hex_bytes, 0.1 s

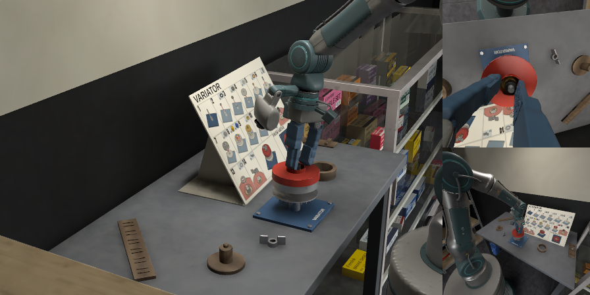R 161 588 1345, -13 99 -9, -80 -16 -58, 29. Base. Camera 719, 0 38 93, 100 1 0

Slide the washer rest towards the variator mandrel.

800800800800800800B89800800800
